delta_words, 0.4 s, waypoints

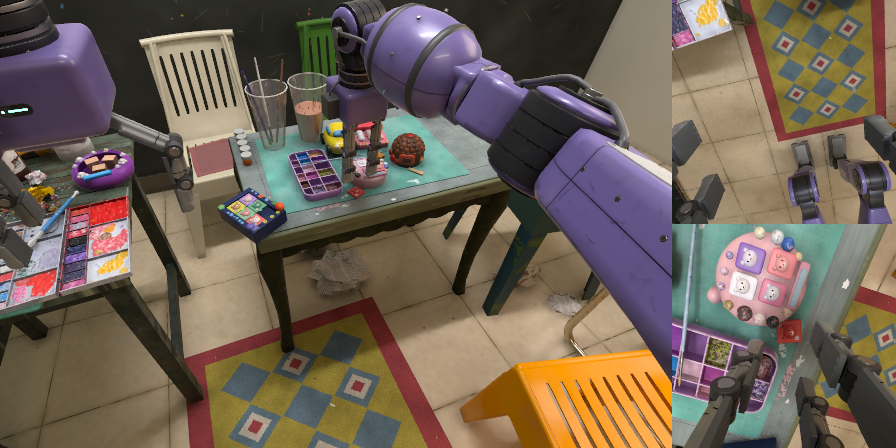R 35 413 595, 0 100 0, 43 0 -90, 37. L -218 243 250, 0 100 0, 94 0 33, 128. Camera 494, 0 70 71, 100 0 0

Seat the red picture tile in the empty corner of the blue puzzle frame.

R right 2 down 26 near 1 tipaway 0 L right 0
